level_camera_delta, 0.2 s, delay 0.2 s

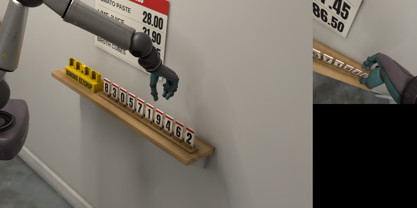R 72 725 1429, -1 100 0, 82 1 58, 26, tips 15 26 124, 24 67 125, 6 67 125, -10 40 66, -22 39 59. Camera 1737, 4 47 88, 100 -8 0

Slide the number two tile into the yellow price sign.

R593524445501489499501t500500500i500500500m500500500r500500500l500500499
